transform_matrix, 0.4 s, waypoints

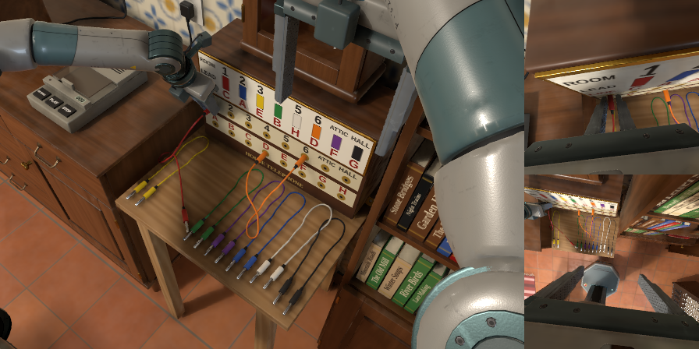R 531 -60 549, 0 0 -100, 6 -100 0, 128. L 737 375 138, 44 3 -90, 6 -100 0, 21. Base. Camera 183 -230 917, 48 38 -79, 64 -77 3
right matrix: 0.998 0.056 -0.002 0.531 0.056 -0.998 -0.005 -0.060 -0.002 0.004 -1.000 0.549; gripper: 0.128
left matrix: 0.895 0.058 0.442 0.737 0.050 -0.998 0.029 0.375 0.443 -0.004 -0.897 0.138; gripper: 0.021
base: 0.000 0.000 0.000

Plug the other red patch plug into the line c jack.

right matrix: 0.998 0.056 -0.001 0.529 0.055 -0.998 -0.004 -0.060 -0.001 0.004 -1.000 0.550
left matrix: 0.901 -0.016 0.433 0.704 -0.021 -1.000 0.007 0.368 0.432 -0.015 -0.902 0.162; gripper: 0.020
base: 0.001 0.000 0.000
